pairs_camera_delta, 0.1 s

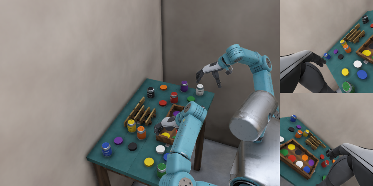R 361 -51 1372, 8 78 63, -87 -26 43, 96, tips 15 -12 123, 21 106 124, 4 106 125. L 135 189 1146, 8 78 63, 87 26 -43, 96, tips 15 12 123, 21 -106 124, 4 -106 125. Base. Camera 2004, -8 -78 -62

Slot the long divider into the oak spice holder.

R: position x=-1 y=-1 z=+5 rotation rx=-0.3 ry=+0.1 rz=+0.0 | L: position x=-1 y=-2 z=+4 rotation rx=-0.3 ry=+0.1 rz=-0.1 | base forward=+29 left=-24 turn_left=-1.5
